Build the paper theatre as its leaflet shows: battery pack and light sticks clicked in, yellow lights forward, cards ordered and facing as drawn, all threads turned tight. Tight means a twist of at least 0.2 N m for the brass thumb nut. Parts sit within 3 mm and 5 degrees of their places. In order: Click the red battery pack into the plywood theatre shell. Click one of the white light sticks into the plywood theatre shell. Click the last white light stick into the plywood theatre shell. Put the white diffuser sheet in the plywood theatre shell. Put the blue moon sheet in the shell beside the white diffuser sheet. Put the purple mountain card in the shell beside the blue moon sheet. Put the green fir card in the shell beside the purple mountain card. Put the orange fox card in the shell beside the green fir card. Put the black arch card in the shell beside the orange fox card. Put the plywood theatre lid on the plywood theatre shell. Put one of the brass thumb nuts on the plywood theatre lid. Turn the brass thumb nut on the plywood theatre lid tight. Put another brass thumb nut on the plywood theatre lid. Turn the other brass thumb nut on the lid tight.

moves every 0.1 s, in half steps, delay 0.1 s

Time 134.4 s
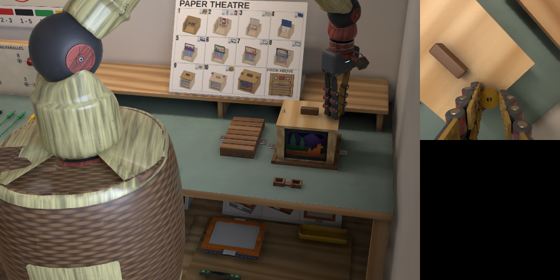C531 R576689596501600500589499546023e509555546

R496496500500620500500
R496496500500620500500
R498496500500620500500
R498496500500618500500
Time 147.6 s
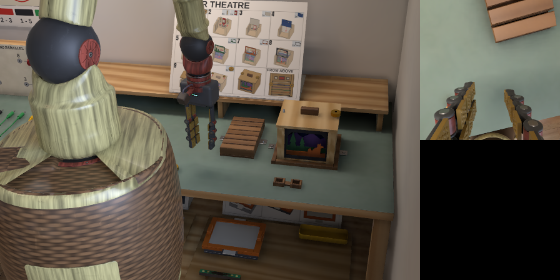C531 R480703584500600500593500462040e465534555

R425524487500434500500
R441526490502448502500
R463524492502466502500
R484520496500486500500
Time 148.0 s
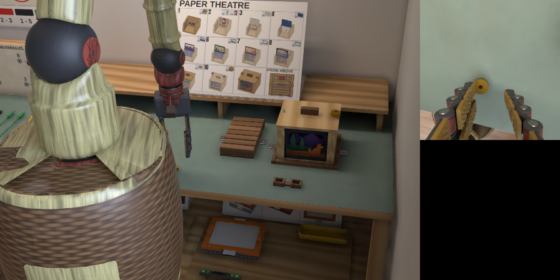C531 R464709581501600500599499512040e456538560

R496514498500496500500
hold
hold
hold
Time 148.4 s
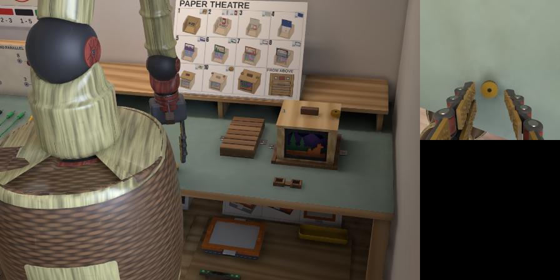C531 R462713581501600500598499519040e455541562

R498498498500500500503
R498504500500502500500
R498510502
R498520502
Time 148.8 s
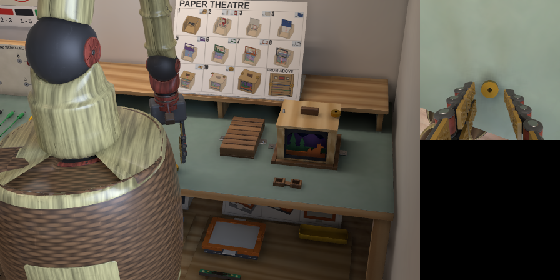C531 R461713581501600500598499519040e455541562

R498526502
R498522500
R498512496
R500502498
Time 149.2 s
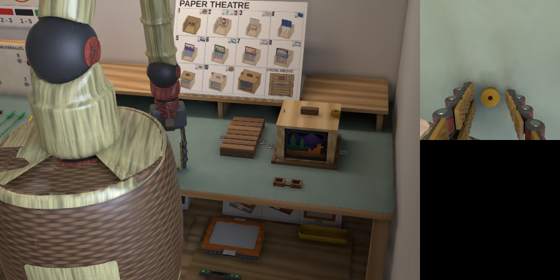C531 R461719582501600500598499518043e455546565

R500498498
hold
hold
hold
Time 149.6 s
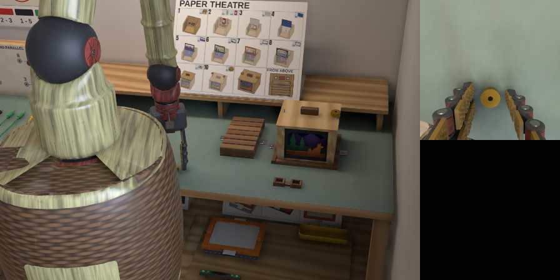C531 R461720581501600500598499518043e455547565

hold
R500496498500500500460
R500496498500500500460
R498498500500500500460
R498498498
R500496498500500500460
R500496498
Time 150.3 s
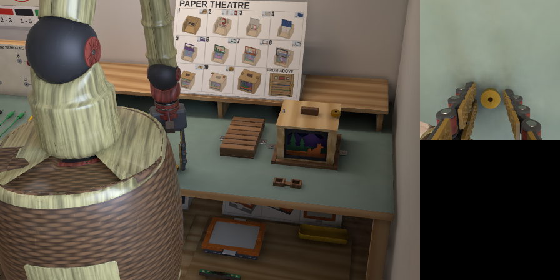C531 R461720582501600500598499518037e455547565

hold
hold
hold
hold
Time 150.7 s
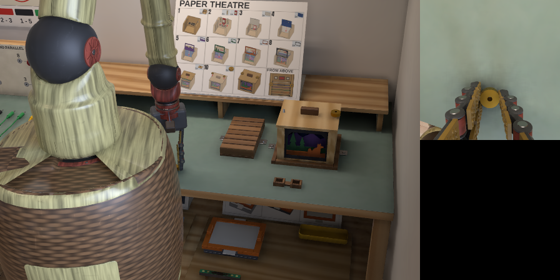C531 R461719582501600500598499518023e455547565

R504494500502496500500
R514488503502490500500
R533476507500476500500
R555462513500460500500e532478485
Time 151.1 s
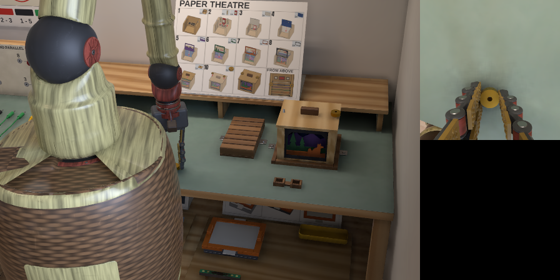C531 R462719582501600501598499520023e457546565

R575450519500444502500e537470473
R590440527500432500500e541466468
R598436527500426500500
R602434530500426498500
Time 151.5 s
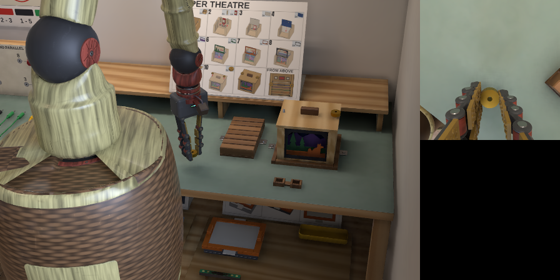C531 R478709586500600501582500558023e465539559

R600434530498424498500
R600432530498424498500
R600432530500424498500
R602434528500424498500
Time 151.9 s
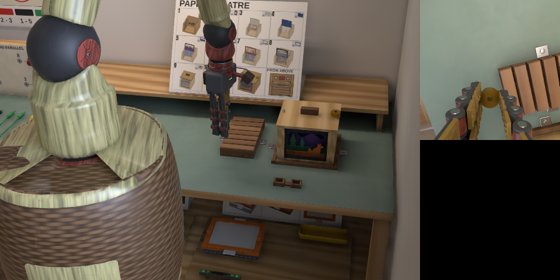C531 R497697592500600500544500590023e473532553

R600434528500424498500
R600434528500424500500
R596436527500428500500
R588440526500434498500
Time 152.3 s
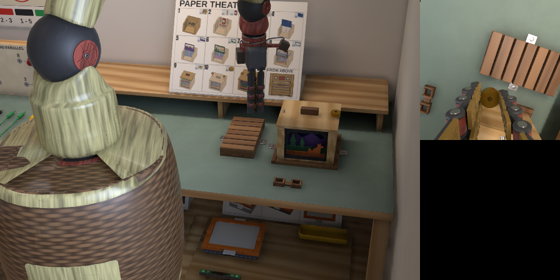C531 R522681600500600500482500598023e481529549

R574460521500442498500
R557488515500456498500
R533512509500472498500
R514518503
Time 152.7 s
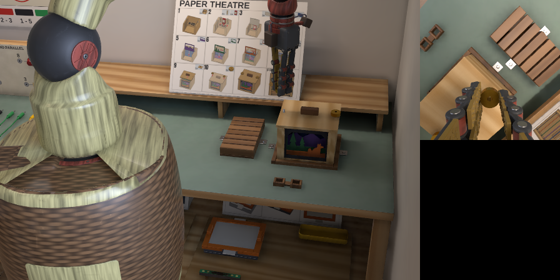C531 R538673604500600500445500584023e487532549

R500512498502496498500
hold
hold
hold
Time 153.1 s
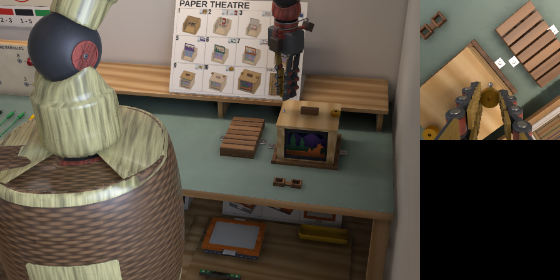C531 R541677605501600500437500578023e488534549

hold
R498510500
R496520502
R496528500
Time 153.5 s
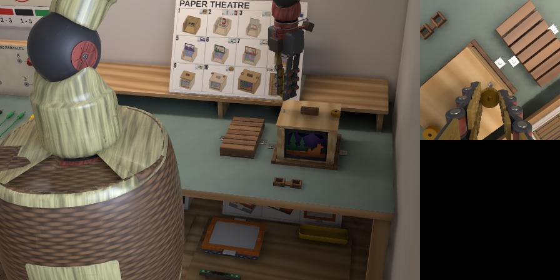C531 R541678606501600500438500578023e489535550

R496528498500500500500
R496524496
R498516498
R498512498
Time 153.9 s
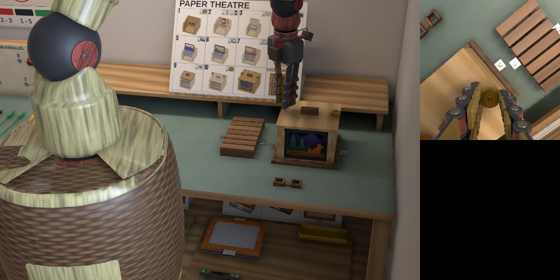C531 R541685606500600500438500578023e490539552

R498508498
R498506498
R498506498
R496506498
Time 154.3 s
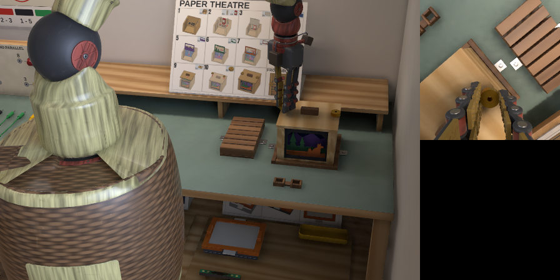C531 R541687606501600500438500578023e491541552

R498502498500508500500
R498502498500548500500
R498504498500588500500
R498502498500608500500
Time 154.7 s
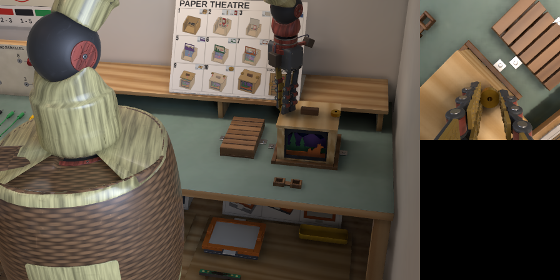C531 R541688606500600500450500587023e491542553

R498502498500612500500
R496502498500612500500
R496502500500612500500
R496502500500612500500
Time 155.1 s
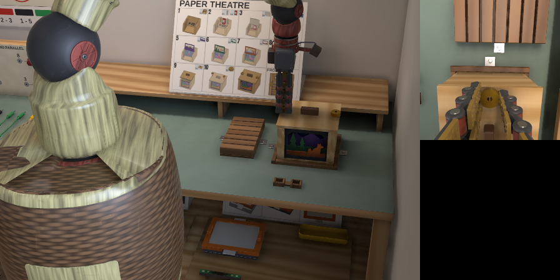C531 R541688606500600500529500596023e492542553

R498502500500612500500
R498502500500612500500
R498502500500612500500
R498502500500612500500
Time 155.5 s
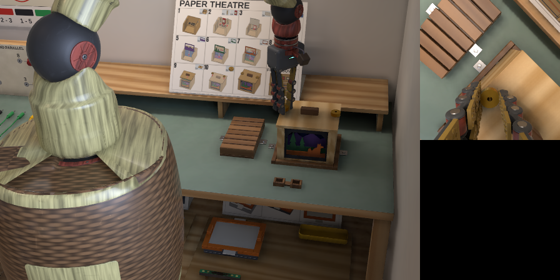C531 R541688605500600501590500543023e492542553

R498502500500614500500
R498502500500614500500
R498502500500612500500
R500502500500612498500
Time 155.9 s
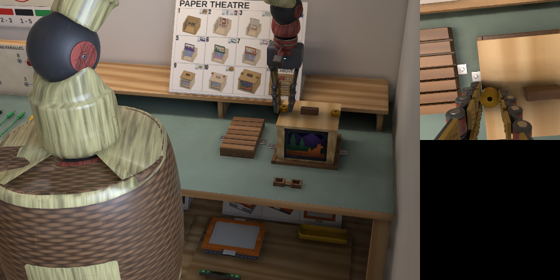C531 R541688605500600501596500471023e491542553

R500502500500612498500
R500502500500612500500
R500502500500612498500
R500502500500612498500
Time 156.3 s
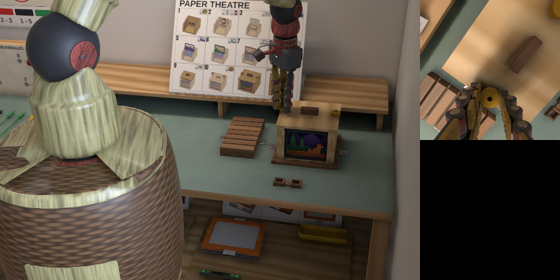C531 R541688606500600500533500406023e491542553

R500502500500612498500
R500502498500612498500
R500502498500612498500
R500502498500612498500
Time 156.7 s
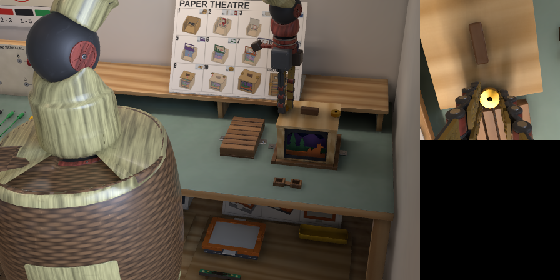C531 R541688606501600500452500412023e491542553

R500502498500614498500
R500502498500614498500
R500502498500612498500
R500502498500612498500
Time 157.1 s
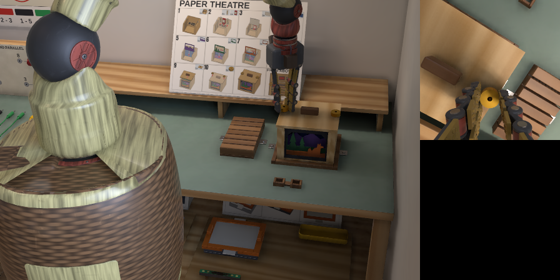C531 R541689606501600500403501477023e491542553

R498502496500604498500
R498502496500566498500
hold
hold
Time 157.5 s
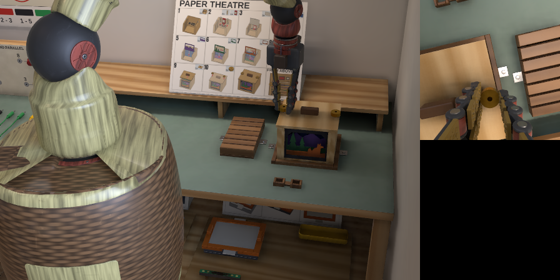C531 R541689606500600500410500544023e491542553

hold
R498496498500500500500
hold
hold
hold
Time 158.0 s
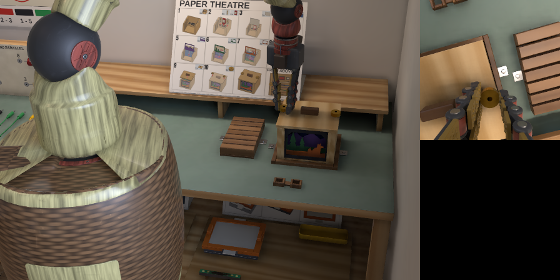C531 R541689606500600500411500546023e491542553

hold
hold
hold
hold
R498496498500500500511
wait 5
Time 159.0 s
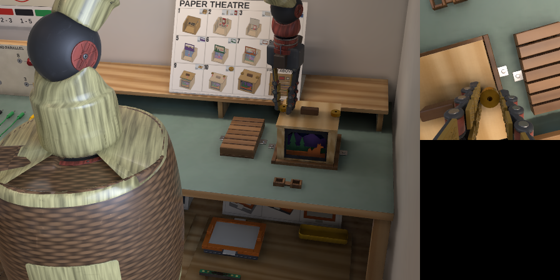C531 R541689606500600500411500546028e491542553

R496496498
hold
R498496498500490500500
R498500498500446498500
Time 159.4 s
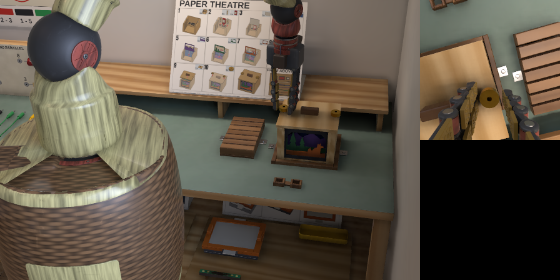C531 R541688606500600500411500545034e491542553

R498504496500404498500
R498502496500386500500
R498496498500382500500
R498494500500382500500
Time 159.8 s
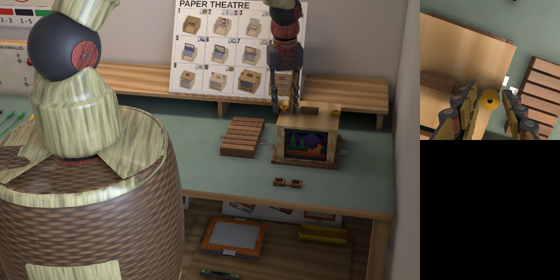C531 R541690606501600500403501477034e491543553

R498496498500382500500
R498496498500382502500
R498496498500382502500
R500496498500382500500
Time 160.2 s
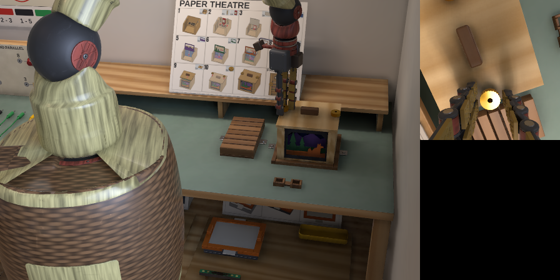C531 R541689606501600500457500410034e491542553

R498496498500382500500
R496496498500382500500
R498496498502382500500
R498496498500382500500
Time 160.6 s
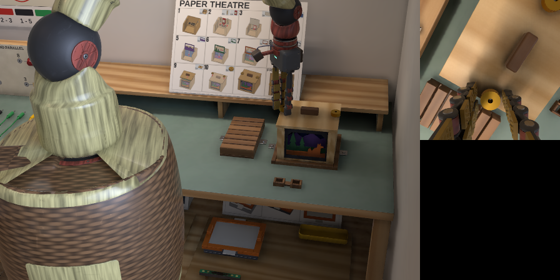C531 R541689606501600500543500410034e491542553

R498496498500384500500
R498496498500384500500
R498496498500382500500
R498496498500382500500
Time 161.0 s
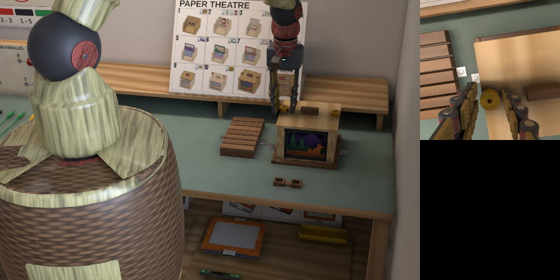C531 R541689606501600501597500476034e491542553

R498496498500382500500
R498496498500382500500
R498496498500382500500
R498496498500382500500
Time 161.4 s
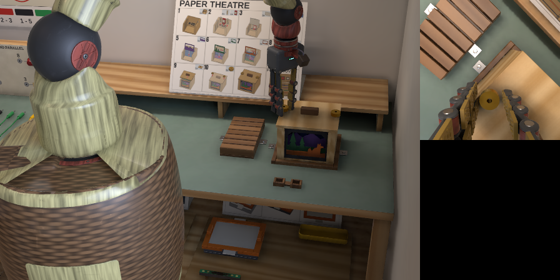C531 R541689606500600500579500561034e491543553

R498496498500382500500
R496496498500382500500
R496496498500382500500
R498496498500382500500
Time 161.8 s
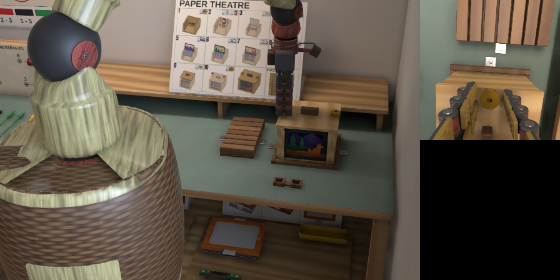C531 R541689606500600500502500600034e491543553

R498496498500394500500
R498496498502436500500
hold
R498496498500498500500
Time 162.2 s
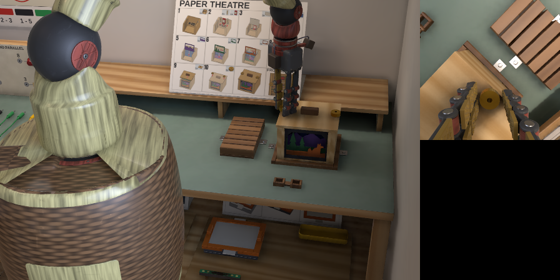C531 R541689606501600500444500583034e491543553

hold
hold
R498496498500500500483
hold
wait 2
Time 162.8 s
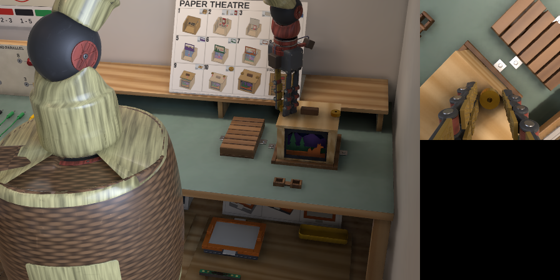C531 R541689606500600500444500583034e491543553

hold
hold
hold
hold
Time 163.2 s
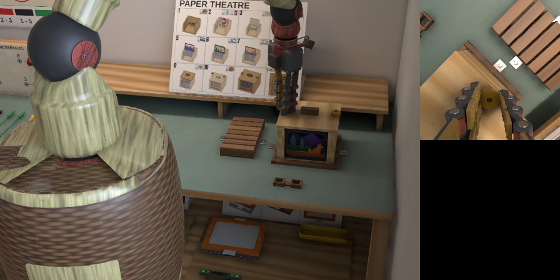C531 R541689606500600500444500583024e491543553

hold
R498496498500500500492
R498496498500512500500
R498496498500556500500
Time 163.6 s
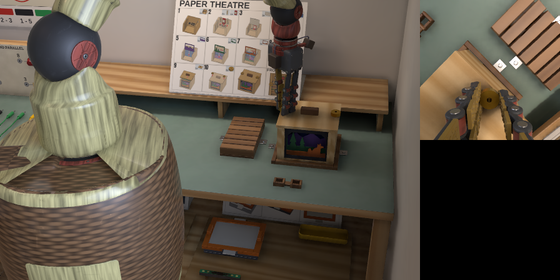C531 R541689606500600500444500583023e491543553

R498496498500598500500
R496496498500616500500
R496496498500618498500
R496496498500618500500
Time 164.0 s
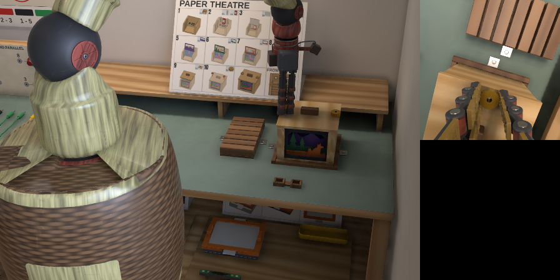C531 R541689606500600500502500600023e492543553

R496496498500620500500
R496496500500620500500
R496496500500618500500
R496496500500618500500
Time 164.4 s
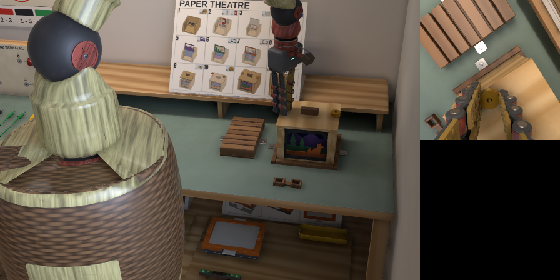C531 R541689606500600500579500561023e491543553

R498496500500620500500
R498496500502620500500
R498496500502620498500
R498496500500620498500
